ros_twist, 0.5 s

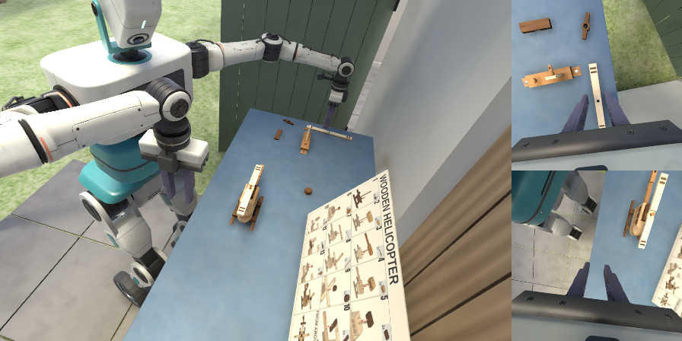R 339 -119 210, -1 1 -100, 92 38 0, 34. L 419 676 53, 0 0 -100, -28 96 0, 40. Base. Camera 691 -408 733, -35 63 -69, 82 57 11

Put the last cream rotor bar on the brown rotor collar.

right_twist: {linear: {x: 0.000, y: 0.000, z: 0.000}, angular: {x: 0.00, y: 0.00, z: 0.00}}
right_gripper: {position: 0.034}
left_twist: {linear: {x: -0.003, y: 0.001, z: -0.053}, angular: {x: 0.00, y: 0.00, z: 0.00}}
left_gripper: {position: 0.040}
cmd_vel: {linear: {x: 0.000, y: 0.000}, angular: {z: 0.000}}
